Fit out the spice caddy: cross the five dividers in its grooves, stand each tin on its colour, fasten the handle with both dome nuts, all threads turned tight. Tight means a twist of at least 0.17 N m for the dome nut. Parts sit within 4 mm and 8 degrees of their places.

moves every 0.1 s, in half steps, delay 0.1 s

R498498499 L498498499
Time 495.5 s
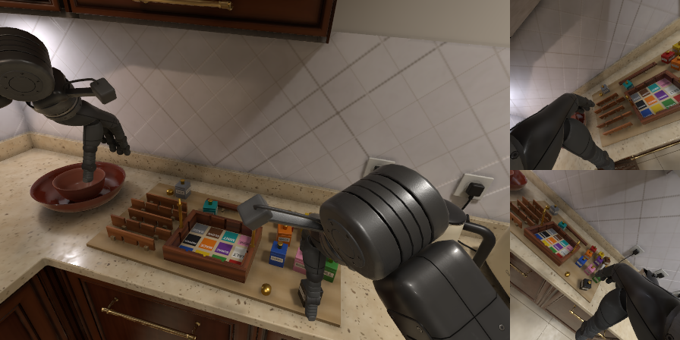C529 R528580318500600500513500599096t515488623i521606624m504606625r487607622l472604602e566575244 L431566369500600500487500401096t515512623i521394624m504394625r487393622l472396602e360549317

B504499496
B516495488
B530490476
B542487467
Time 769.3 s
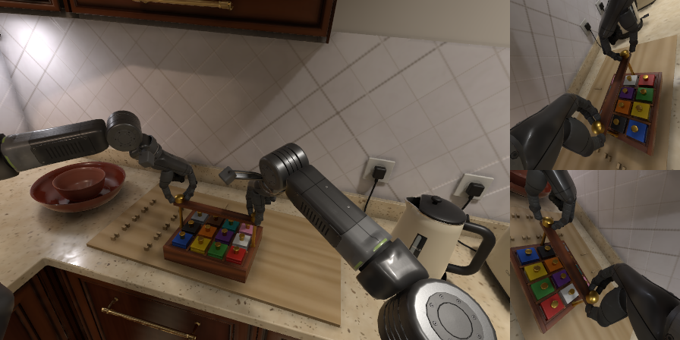C529 R510604381500600499462501592024t514527624i524566625m505567625r490541557l478541552e561578297 L458604396499600499427499432024t516473624i523434625m506434625r490458556l478459551e367565351

R500498500502392499500i500501500m501500500r500499504l501499503 L499498498499398498500t499501500i500499500m500498500r500500503l501502503
R500498500500390500500t501499500m501500500r500499504e461520548 L501498498502396499500r500501504l501502505e566446491
R498498499500390500500l500499502 L501498498500396500500
R498498499501396502500i500501500r500500502l500499505 L499496498500400500500i500499500l500500503e589458491
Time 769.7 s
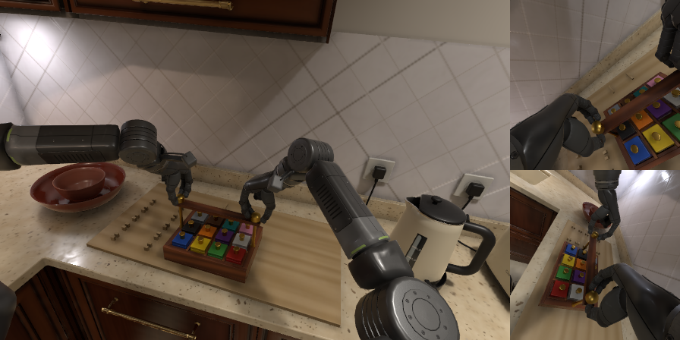C529 R510604381501600499409501541026t515526624i524567625m506567625r490540561l479540554e554583306 L458604396501600500490500401026t515474624i523433625m506433625r490459560l479461555e378555349

R498500499502428501500r500500502 L499496496500432500500r500500502l500500503
Rm500501500r500500502
R499496496499494498500r500500502 Lr500500502
Rr500500502 Lr500500502l500500502
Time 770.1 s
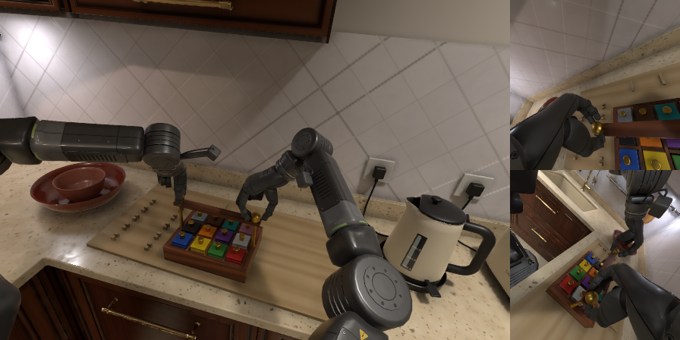C529 R510604381500600500401500510027t515526624i524568625m506568625r490540564l478539559e547582312 L458604396501600500519500402026t515474624i523433625m506432625r490459562l479461558e386552348

Rr500500502l501500501 Lr500500502
Lr500500502
Rt500504500i499497500m500495500r500500501 Lt500496500i500504500m500505500r500501502
R499498498502502499500 L499500498501500502500
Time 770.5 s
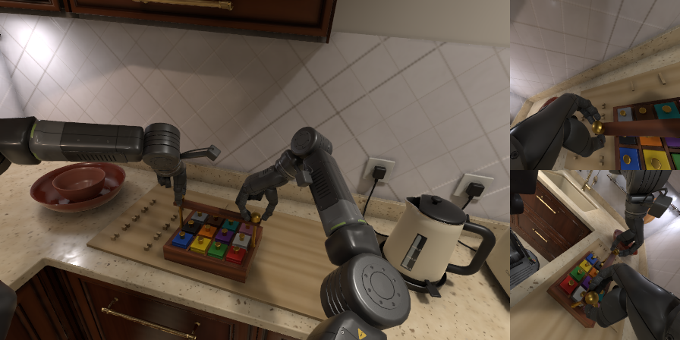C529 R510604381500600499401500510026t515527624i524567625m506568625r490540566l479539560e546582312 L458604396501600500519500402025t515473624i523433625m506433625r490459565l478461559e386552348

R499498496i500496500m500495500 L499498498501502502500m500505500
R501498496499504498500t500503500i500497500m500495500 L501498496t500497500i500504500m500500499r500500501
R501498496499504498500t500498500i500496500m501500500 L501498496500504500500t500501500i500504500
R501498496500506500500t500501500i499500500m500498499 L499498496500506500500i500499500m500502499
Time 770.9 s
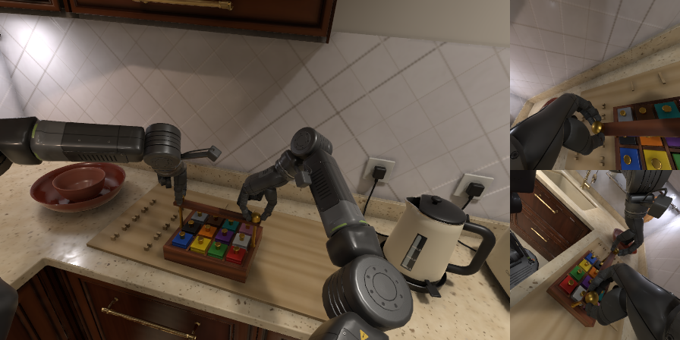C529 R510604381501600500401501512020t515529624i524564625m506564626r490540566l479539560e547582311 L458604396500600500518500402020t515470624i524437626m506435625r490460566l478461560e386552348

R501498496500514500500t501509498i499497499m500495498r500500498l500500498 L499498496500514500500t501494499i500503499m500506499r500500499l501500499
R501498498500528500500t502517495i499493497m499491496r500500497l500500497 L499498496500528500500t501487497i499506498m500509498r500500497l501500497
R501498498500550500500t502518494i499491497m499490496l501500497 L499498496500548500500t501492498i499504499m500506498
R501498496500578500500t502518494i499491497m499489495r500500497l501500497e553496451 L499498496500574500500t500492498i499504499m500506498r500500497
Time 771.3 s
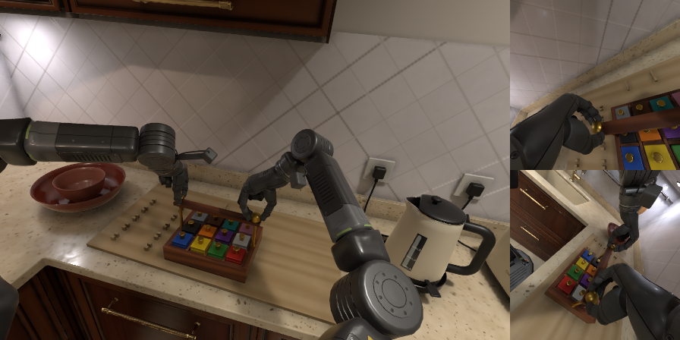C529 R510604381501600499405501531016t515532624i524564625m506563625r490540563l479539557e552583308 L458604396499600500499500400017t516469624i524437625m506437625r490460564l479461557e381554348

R499496496502598499500t502517495m500489496r500500497 L499498496500594500500t500490497i499505498m500507497r500500497l501500498
R499496496502608499500t502516495i499490497l500500498 L499498496500604500500t500488496i499506498m500508497l501500498e434550509
R499496496502608499500m500490496r500500497l500500498 L499498498500602500500t500486495i499507497m499509496r500500497l500500498
R499496496500606500500 L499496498499600498500t500484495i499508498m499510496r500500497l500500498
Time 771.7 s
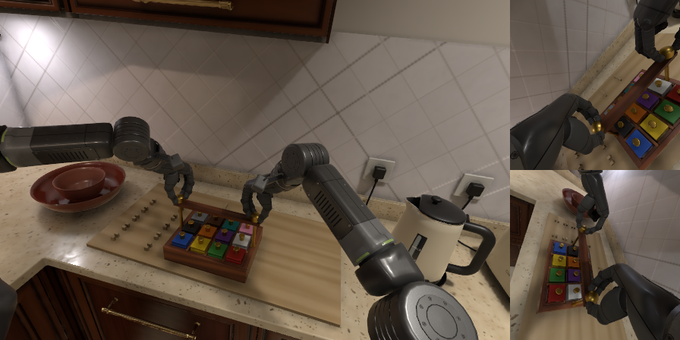C529 R510604381501600499448501586016t515532624i524563625m506563625r490540560l479539555e561579297 L458604396499600500436499423016t516468624i523437625m506437625r491460561l479461555e369563350

R499498496500604500500r500501497l500501498 L499496498499600498500l500500498
R499498496500606500500e478452510 L499496498499602498500t500483494r500499498l500499498e513554519
R499496496502608499500 L499496498502604499500l500499498
R501496496501610498500r499501499l500501499 L499496498502604499500
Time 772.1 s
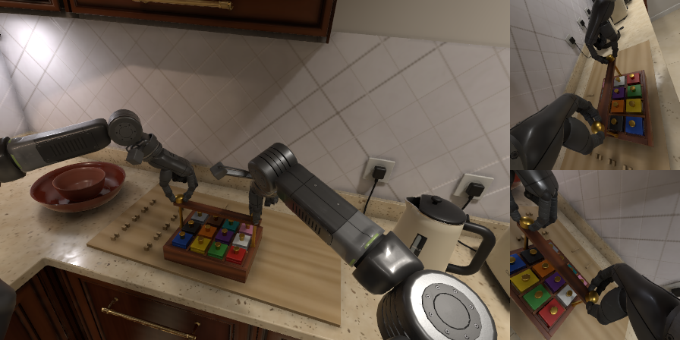C529 R510604381499600499528501596016t515532624i525563625m506563625r490541557l479540553e557570298 L458604396500600500400500492016t516469624i523438625m506437625r491460558l479460552e370574354

R501496496499594498500 L501498498500590500500r499499499l500499499
R501496498499556498500 L501496498500554500500
Rt502515496i498491498m500491497r500501499l500501499 L501496498
R501496496t501511497i498494499m500493498 Lt498483494r500499499l500499499
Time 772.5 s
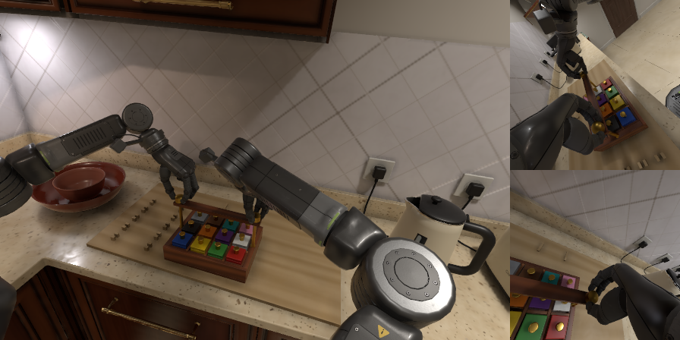C529 R510604381500600499558501581016t515531624i525563625m506562625r490541557l478541552e550566304 L458604396501600500403501524016t517469624i523438625m506438625r490459557l478459551e379578357

Rr500501499
R501498496500500500500t501510497m500494497 Lt498485495i499506498m500508497
R499498496500498500500t500504499i500497499m500497499 L501496498500498500500t499494498i500503499m500503499
R499498498502492499500t500499500i501500500m500500499e502502499 L501496498500492500500t501500500i500499500m500499500r500501501l500501501e499492498
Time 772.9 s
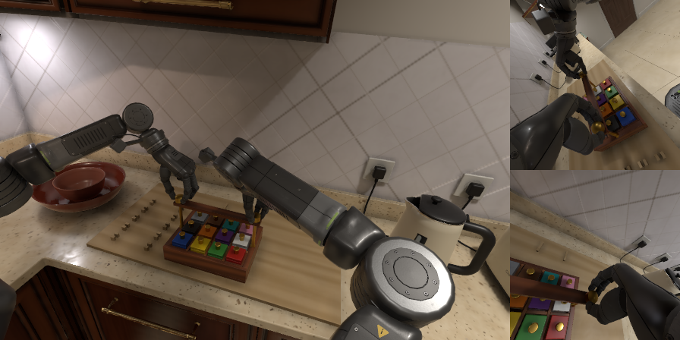C529 R510604381500600499558500582017t515531624i524564625m506563626r490542556l478542551e550566304 L458604396500600500403500523017t516470624i524438625m506437625r490458556l478458551e379578357

R499498498502480499500t500499500i500501500m500501500e508498492 L502496499498482501500t500501500e489490497
R497498497500468500500t500498500i500502500m500502500 L500498500501468502500t500501500i500498500m500498500
R497498497500440500500t500498500i500502500m500502500 L499498498501440502500t500501500i500497500m500498500
R499498498501412502500t500497500i500503500m500503500 L499498496500414500500t500501500i500497500m500497500
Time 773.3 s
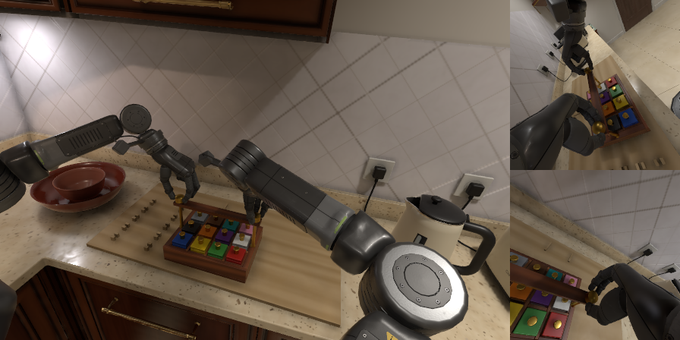C529 R509604381501600500530500595022t515528624i525566626m506566626r490542556l478542551e554568301 L458604396499600500400499492022t516472624i524435625m506435625r490459557l478459552e374575355

R501498498501398502500i500502500m500502500 L499498496500402500500t500501500e452456475
R501498498501396502500 L501498496500398500500
R501498498501396502500m500501500r500499504l500499503 L501496496500398500500i500499500m500499500r500500502l501500502
R504498499501396502500t500499500 L501498498501398498500t499501500i500499500r500500504
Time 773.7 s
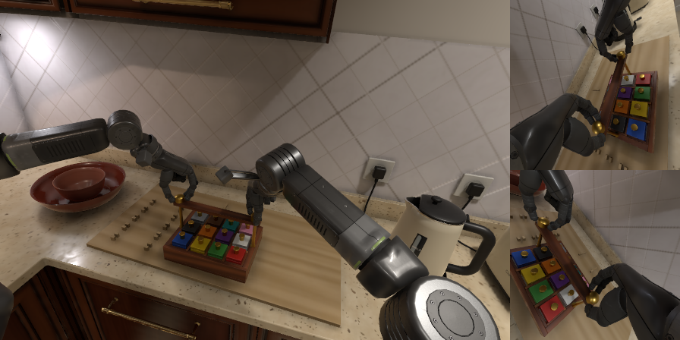C529 R509604381500600499467501594026t515527624i525568626m506567626r490542557l478541552e561577296 L458604396499600499423499436024t516473624i524434625m506433625r490459558l478459552e368566351

R502498499500394500500i499500500r500498507l501497504 L501498498502398499500i500499500l501501505e539438484
R500498500500390500500r500499505l501498503 L501498498500396500500t499501500i500499500m501499500r500499504l500501503
R498498501502390499500r500499504l500500502e448516555 L499496498500394500500r500500504l500500503
R498498501501390502500r500500502l500500502 L499498498500392500500r500500503l500500502
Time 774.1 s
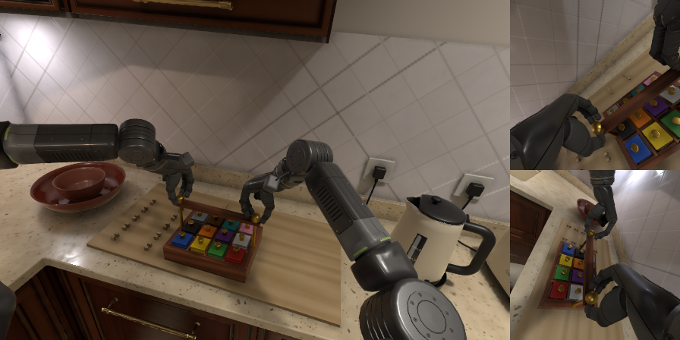C529 R510604381500600500412500547027t515526624i524568626m506568626r490540564l478539556e555583304 L458604396501600499484499401026t515474624i524432625m506432625r490459563l478460556e378555348

R498498499501416502500r500500502 L499496498500418500500
R497500497500458500500l501499503 L499500496500458500500t500501500r500500502l500500502
Rl501500502 Ll500500501
Rr500500501 Lr500501501
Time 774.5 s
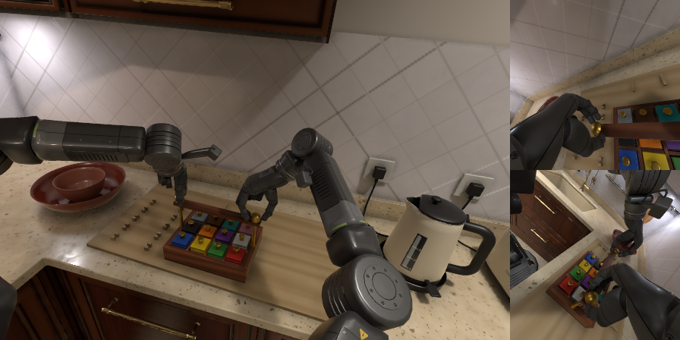C529 R510604381500600500401500511027t515526624i524568626m506568626r490540566l479539559e547582311 L458604396501600500521500402027t515474624i524432625m507432625r490459566l478460559e387552348

L499496496l500501501
R499498498500500500500
Ri500499500m500499500 Lm500501500l501501501
Rt500504500i500494500m500495500 L499500498499500502500t500496500i500504500m500505500
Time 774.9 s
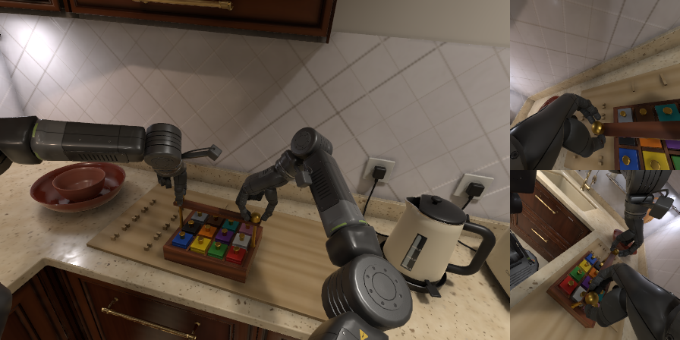C529 R510604381499600500401500511027t515526624i524568626m506568626r490540566l479539559e547582312 L459604396501600500521500402027t515474624i524432625m507432625r490460566l478461560e387552348

R499498498501502498500 L499498496499502502500
Rt500504500i500494500m500494500 Li500504500m500505500
R501496498500504500500t500504500i500494500m500497500 L499498496500504500500t500497500i500504500m500500499
R501498498500504500500t500504499i500497499m500497498 L499498496500504500500t500497500i500499500m500500499
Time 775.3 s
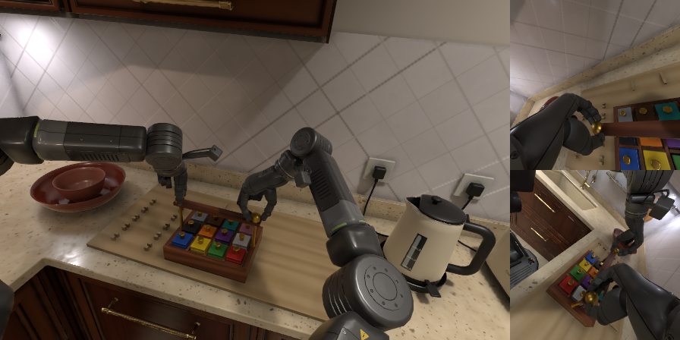C529 R510604381500600500401500512019t515529624i524562626m506563626r490540566l479539559e547582311 L458604396500600500520500402020t515471624i524436625m507435626r490460566l479461560e387552348

R501498498500506500500t501511497i499494498m500494497r500500497l500500498 L499498496500506500500t500501500i500501500m500502499
R501498498500516500500t502518494i498491496m500490495 L499498496500516500500t500494498i499504498m499506498r500500499l500500499
R501498498500530500500t502518494r500500497l501500497 L499498498500530500500t501487496i499509497m499510497r500500497l500500497e475504498
R501496498502556499500t502518494i498489496m500488495r500500497e544498464 L499498496500554500500t501485496
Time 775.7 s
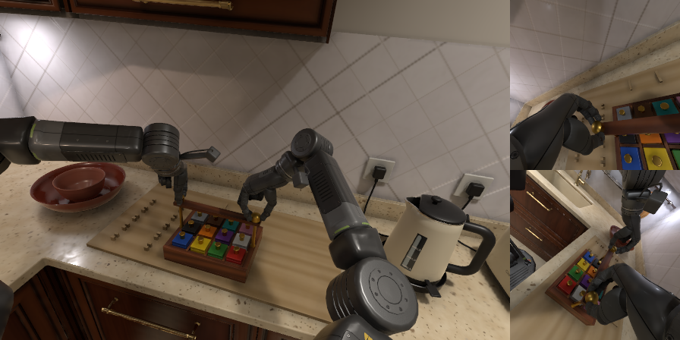C529 R510604381500600500403500523016t515531624i524562625m506563625r490540563l479539557e550583309 L458604396499600499508499400017t516469624i524437625m506437625r490460565l479461559e384552348

R501496496502584499500r500500497l501501498 L499496496500580500500t501485495i499508498m500509497r500500497l501500497
R501496496500604500500m499489496r500500497l500500498 L499496496500598500500t500488497i499506499m500507498r500500497l501499497
R501496496500608500500r500500497l500500498e540470448 L499496498499604498500t500487496m500509497r500500497e433554511
R501496496500608500500 L499496498499604498500i498507498r500500497l500500498
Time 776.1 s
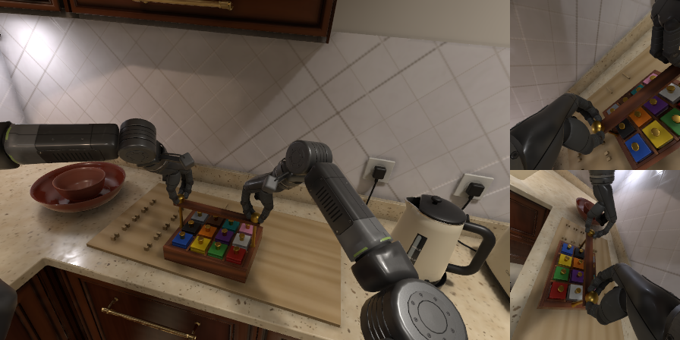C529 R510604381501600499437501577016t515531624i524561625m506563625r490540560l479539554e560580299 L458604396499600499448499414016t516468624i524438625m506437625r491460561l479460555e371560349

R499496496502606499500r500501497l500501498 L499498498501600498500t500484495r500500497l500500498
R499496496502606499500 L499498498502600499500t500483494i498508497m500509496l500500498
R499496496502608499500e471452514 L499496498500602500500r499499498l500499498e516550523
R501496498500608500500r500501499l500501499 L499496498500602500500
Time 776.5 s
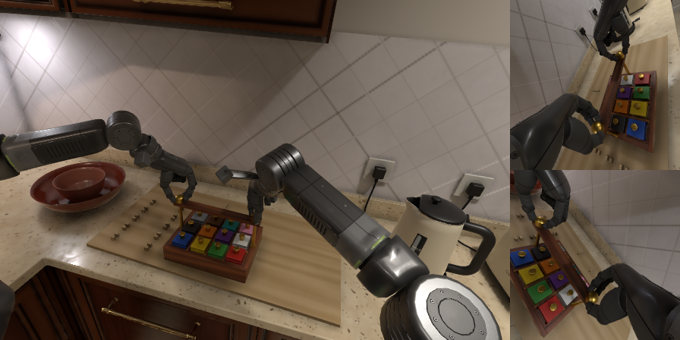C529 R510604381500600499504501600016t515531624i524561625m506563625r490541557l479540552e559571297 L458604396499600500405499468015t516468624i523438625m505438625r490460558l479460552e368571353

R501496498500610500500 L499496498500604500500
R501496496499586498500e444466539 L501496498502582499500r500499499l500499499
R501496496501546498500r499501499l500501499 L501496498500546500500
R501496496 L501496496500514500500
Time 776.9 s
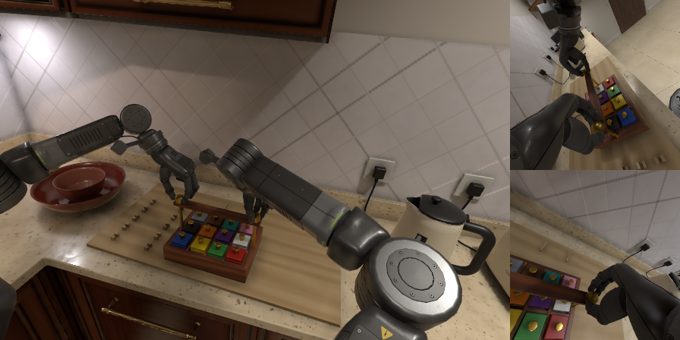C529 R510604381500600500559500581015t516531624i524561625m506562625r490541557l478541551e550565303 L458604396501600500402501522015t517468624i523438625m505438625r490459557l478459551e378577357

Lt498483494i499508498r500498499
hold
Rt501514496i498492498m500492497r500501500 Lt498487496i499506499m501506498r500499500
R499496496500496500500t500505499i499497499m500497499 L501496498501496502500t500496499i499502499m500502499r500501500
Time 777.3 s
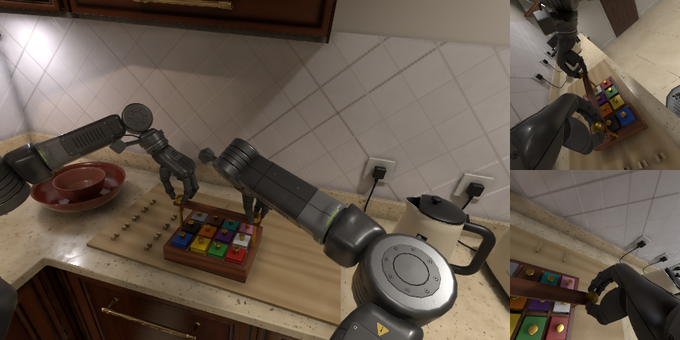C529 R510604381500600500559500581016t516531624i524561625m506563625r490542556l478542551e550565303 L458604396501600500403501523016t516468624i524438625m505438625r490457556l478459551e378577357

R499496496500492500500t500499500i500501500m500501500r500499500 L501496498501490502500t501500500i500499500m500499500
R499498496500480500500t500499500i500501500m500501500r500499500 L499496498501478502500t501501500i500498500r500501500
R499498496500462500500t500498500i500501500m500502500 L500498500500464500500t501501500i500498500m500498500e473484491
R499498496500434500500t500498500i500502500m500502500 L499498498500436500500t500502500i500498500m500498500
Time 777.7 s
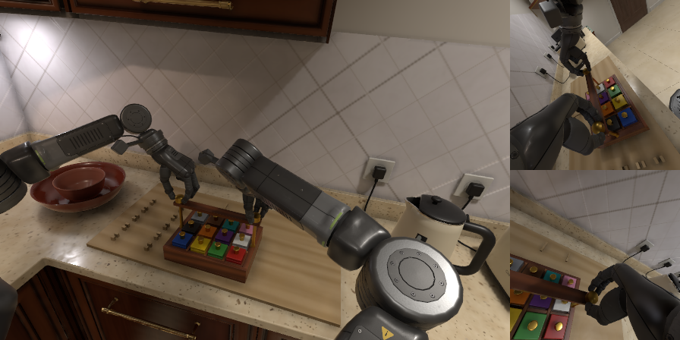C529 R509604381500600500547500588020t516529624i524564626m506565626r490542556l478542551e552566302 L458604396500600500400500509020t516471624i524436625m505436625r490459556l478459551e375575356

R501498498501408502500t500497500i500503500m500503500e549534465 L499498498500412500500i500498500m500498500
R501498498501396502500i500503499 L501496496500400500500
R501498498501394502500t500499500i500501500 L501498496500398500500t500501500m500498500r500501502l500501501
R501500498501396502500i500502500r500500503l500498504 L501500496500400500500t499501500i500499500r500501506l500501503
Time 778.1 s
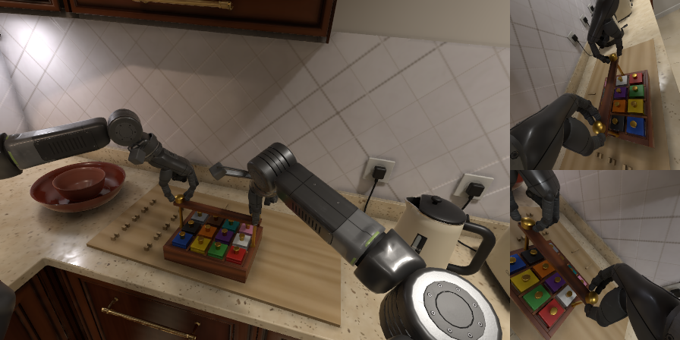C529 R509604381500600499482501598025t516527624i524567625m506568626r490542556l478542551e560574296 L458604396499600499416499446024t516472624i524434625m505434625r490459557l478459551e367566351

R502498501501396502500t500499500i500501500m500501499r500499503l500499503 L501498498502400499500t499502500i500499500m501498500l500501503
R502498501501394502500r500499507l501498506 L502498499500398500500i500499500l501501506
R500498500502392501500l501500503e465526546 L501498498500396500500i500499500r500500502e565444487
R499498498502390501500l500500503 L499498498500394500500r500500502l500500503
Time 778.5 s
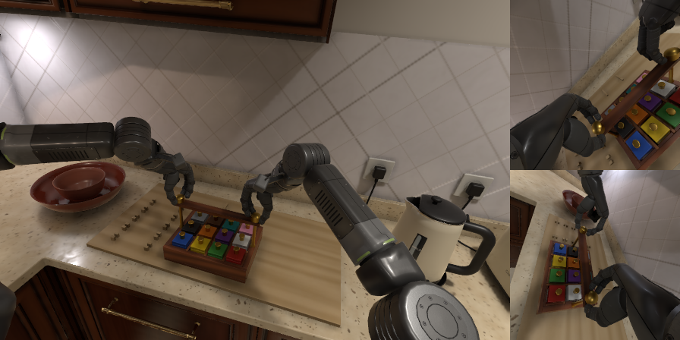C529 R510604381500600499420500560027t516526624i524568625m506568625r490540563l479540556e558581302 L458604396500600499471499404027t516474624i524433625m506432625r490460563l479461557e375555348

R498498499502392499500r500500502l500500502 L499496496502396499500r500500502l500500502
R498500499500424500500r500500502 L499496496500426500500r500500502
R496498499500466500500r500500502 Lr500500502
R497498497l500500501
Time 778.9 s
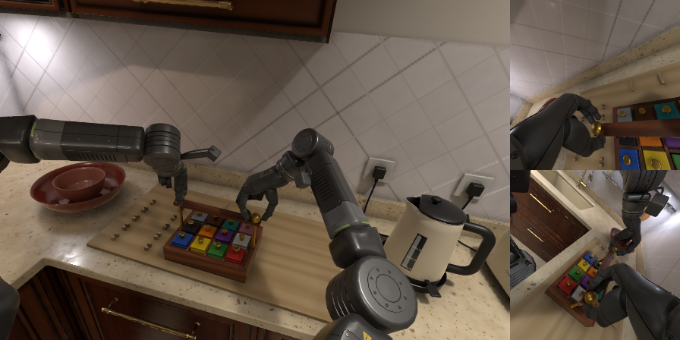C529 R510604381499600500401499511027t516526624i524568625m506569625r490540565l478540558e547582311 L458604396500600500521500402027t516474624i524432625m506432625r490460565l479461559e387551347

L499498496500500500500
hold
Rl501499501
Rt499504500i500496500m500496500 Lt499496500i500504500m500504500
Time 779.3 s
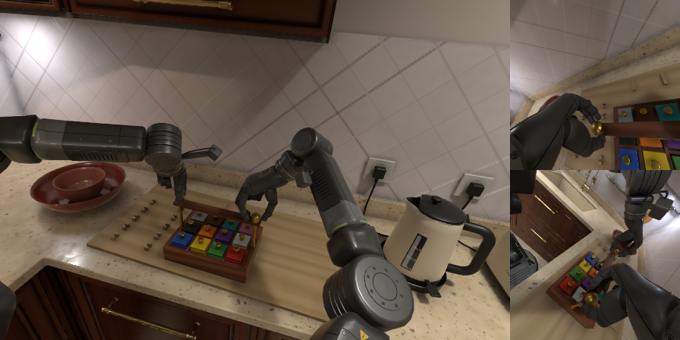C529 R510604381499600500401499511027t516526624i524568625m506569625r490540566l478540559e547582311 L458604396500600500521500402027t516474624i524432625m506432625r490460566l479461559e387551347

R499498498499502498500 L499498498501502502500i500505500m500505500
Ri500495500m500496500 L499498496t500496500i500505500
R501496496501502498500t500504500i500495500m500496500 Lt500496500i500505500m500505500
R501498496501504498500i500495500m500496500 L499498496500504500500t500501500i500505500m500500499
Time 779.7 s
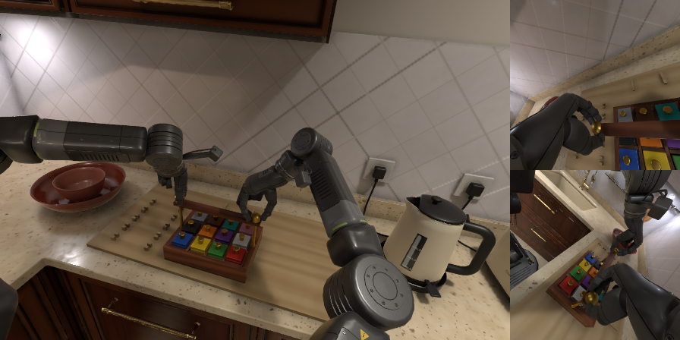C529 R510604381500600500401500512019t515529624i524563626m506564625r490540566l479539560e547582311 L458604396499600500520500402019t515471624i524437626m506436626r490460566l479461559e388551347

R501498498500506500500t501501500i499499500m500499500 L499498496500506500500t500495499i499503499m500503499
R499498498500514500500t501508498i498496498m500496498r500500499l500500498 L499498496500514500500t501487496i499506498m499506497r500500497l500500498e489498499
R499498498500526500500t502515495i498492497m500493496r500500497 L499498496500526500500t502480493i498509496m499510496
R499498496500546500500t502519494i498490497m500491496l501500497e536496470 L499498496500546500500t501483495m500508497l501500497
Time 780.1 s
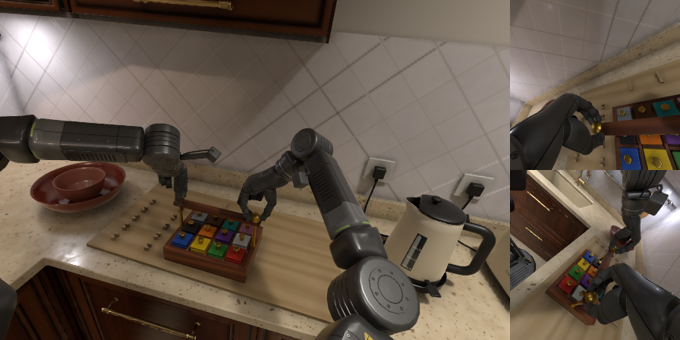C529 R510604381501600500402501522017t515531624i524563625m506563625r490540565l479539558e550582309 L458604396499600500510500401017t516469624i524438626m506437625r490460563l478461558e385550347

R499498496500576500500t502517494i498490497r500500497 L497498497499572498500t501487496i498508497r500500497
R499496496500596500500t502517494i498489496m500491496r500500497l501501497 L497496497499592498500t500488497i499507498l501499498
R499496496502606499500 L497496497500602500500t500486496i499508498m499508497r500500497l500500498e430546508
R499496496502608499500m500491497r500500497l500500498 L498496499500604500500t500484495i499509497m499509497r500500497l500500498
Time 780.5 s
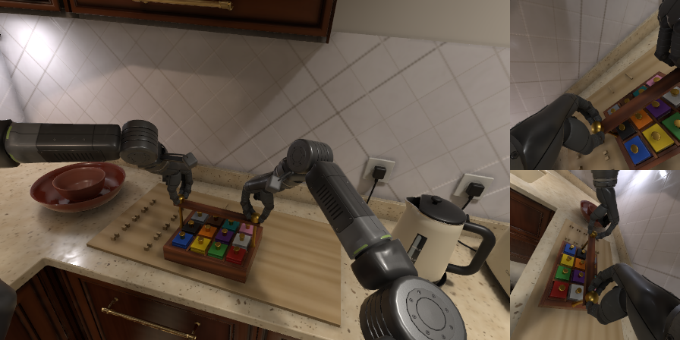C529 R510604381501600499432501573015t515532624i524562625m506563625r490540561l479540555e560580299 L458604395499600500454499411016t516469624i524438625m506437625r491460561l479460555e372558348

R499496496502608499500r500500497l500500498e508454475 L498496499499602498500t500482494i498510497m499510496l500500498
R499496498500606500500 L498498501499600498500r500499497l500499498
R499496498500604500500i498489497m500490496r500501497l500501498 L498496501499598498500l500499498
R499496498500604500500e461454525 L498496501499598498500
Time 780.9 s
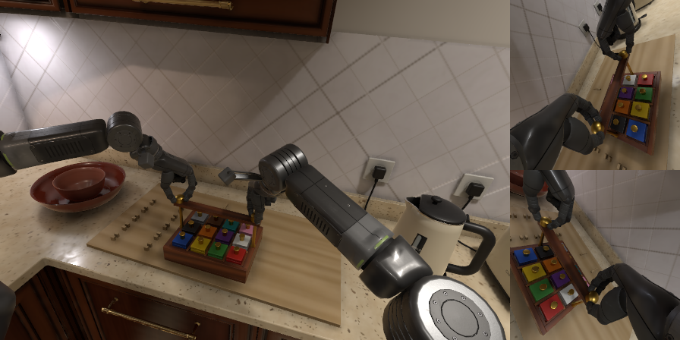C529 R510604381500600499500501600015t514532624i524562625m506563625r490540558l479540553e559571296 L458604395499600500407499462016t516469624i523438625m506437625r491459557l479459552e368569352

R499496498500604500500 L498496501499600498500r499499499l500499499
R499496498500598500500m499490496r500501499l500501499 L500496500499594498500e568526522
R501496498499562498500 L499496498499560498500
R499496496499526498500t508518494r499501499l500501499 L501496498500526500500t497482494m500508497r500498499
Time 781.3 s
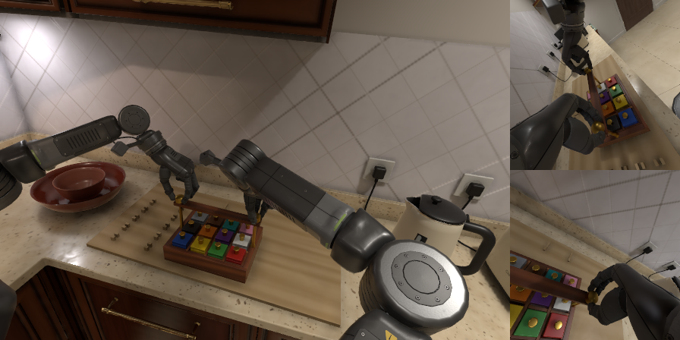C529 R510604381500600499559500581015t510532623i525561625m506562625r490542557l478541551e550564303 L458604396501600500402501522016t518469624i523437626m505438625r490458556l478459551e377576356

hold
hold
Rt510517495m500491497r500501500 Lt495482494
R498496499500496500500t505508498i499495498m500496498 L501496498500496500500t497491498i499505499m500503499
R497496497502490501500t499500500i499500500m500501500r500499500e505496495 L499496498501490502500t500501500i500499500m500499500
